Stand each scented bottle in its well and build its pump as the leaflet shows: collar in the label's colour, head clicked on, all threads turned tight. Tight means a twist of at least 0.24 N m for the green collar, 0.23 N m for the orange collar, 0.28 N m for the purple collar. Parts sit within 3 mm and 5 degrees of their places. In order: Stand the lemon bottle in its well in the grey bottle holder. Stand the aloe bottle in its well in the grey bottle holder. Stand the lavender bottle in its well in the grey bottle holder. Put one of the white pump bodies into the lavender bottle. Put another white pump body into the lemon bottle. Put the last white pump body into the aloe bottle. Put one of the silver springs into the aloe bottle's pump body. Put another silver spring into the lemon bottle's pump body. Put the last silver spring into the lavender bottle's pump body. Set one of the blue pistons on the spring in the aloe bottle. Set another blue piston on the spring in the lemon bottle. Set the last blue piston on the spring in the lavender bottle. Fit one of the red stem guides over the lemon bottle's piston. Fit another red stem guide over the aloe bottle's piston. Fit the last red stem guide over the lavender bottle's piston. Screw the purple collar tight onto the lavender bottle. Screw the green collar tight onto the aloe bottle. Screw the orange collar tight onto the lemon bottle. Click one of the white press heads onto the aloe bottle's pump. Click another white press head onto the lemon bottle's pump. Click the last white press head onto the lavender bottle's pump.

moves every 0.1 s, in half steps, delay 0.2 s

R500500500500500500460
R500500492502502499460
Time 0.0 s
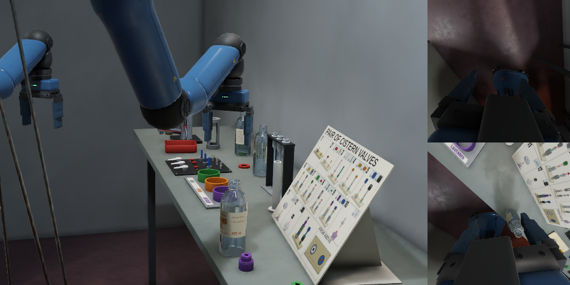C513 R510579596500600500594500467094e476545527 L379580641500600500594500467094e363546566

R501502482505508497460
R503506466510514494500
R504510452512520493460
R505512441515524491470
R504514435517526490500
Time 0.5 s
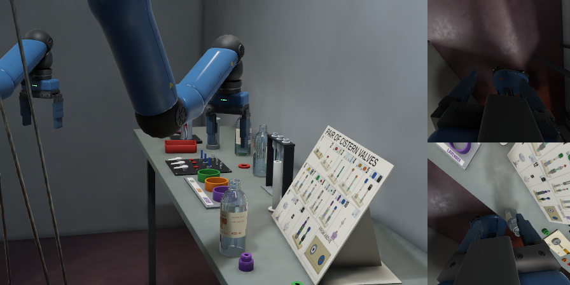C513 R510581589504600506591499458061e473550519 L379581641500600500594500467094e363546566

R504514435518526488500
R506514436518526488500
R506514437517524490500
R506512444515522489500
R505508456510518492500
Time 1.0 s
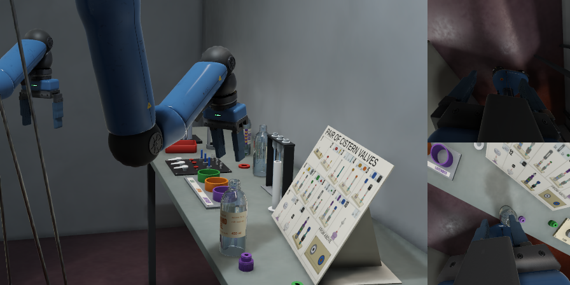C513 R512585572518596520578499437045e463558496 L379580641500600500594500467094e363545566

R501506471507512496500
R502502486505506497500
R501502494
hold
hold
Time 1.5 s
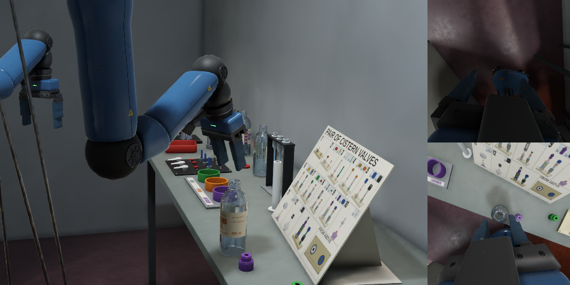C513 R512586564524594525571500429045e457559487 L379580641500600500594500467094e363545566

hold
R503516503500502500500
R507534506
R507542506
R506542508
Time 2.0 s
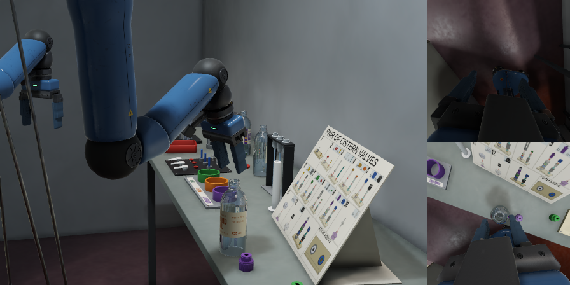C513 R513590565524594524570500429045e457559487 L379580641500600500594500467094e363546566

R506536508
R505528505
R504516501
hold
hold
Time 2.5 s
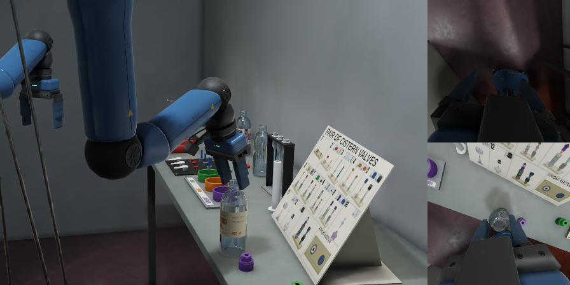C513 R515599567524594524570500429045e457559487 L379580641500600500594500467094e363546566

R498498500500500500473
hold
hold
hold
hold
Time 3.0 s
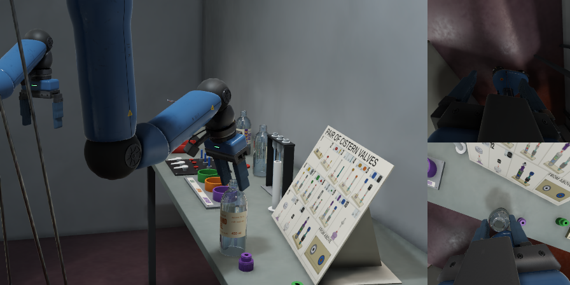C513 R515599567524594524570500429045e457559487 L379580641500600500594500467094e363546566

hold
hold
hold
R500496500500500500492
R500482502500496500500
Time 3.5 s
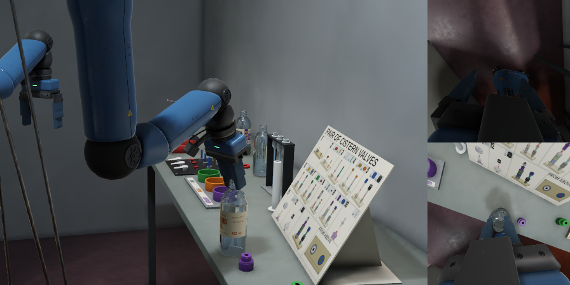C513 R515599567524594524570500429024e457559487 L379580641500600500594500467094e363545566

R498464501500492500500
R487442503500486500500
R475426508500478500500
R462428513498472500500
R450442516498470500500
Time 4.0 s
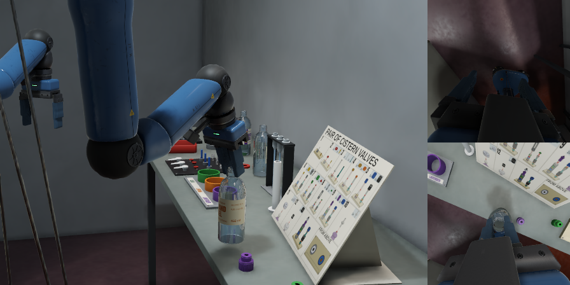C513 R512587568522594527578500437024e458559489 L379580641500600500594500467094e363545566

R437460519500468500500
R426474523500468502500
R417486524500470502500
R411492527502470500500
R404498527502470500500
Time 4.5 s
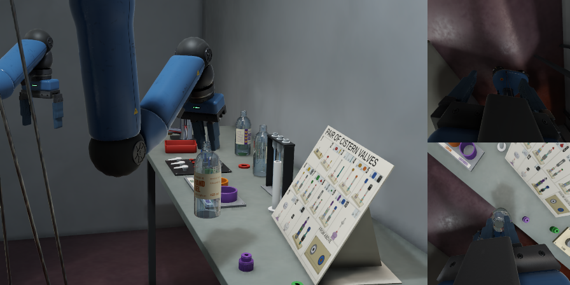C513 R494577573513594531593499462024e458559490 L379580641500600500594500467094e363545566

R404500527500470502500
R411500527500472502500
R422500523500476502500
R444500517500484500500
R466500510500490500500
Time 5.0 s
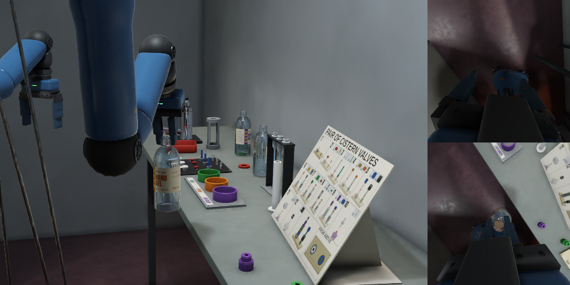C513 R469576581505594533599499488024e456559492 L379580641500600500594500467094e363545566

R484500504
L500498498
hold
hold
hold
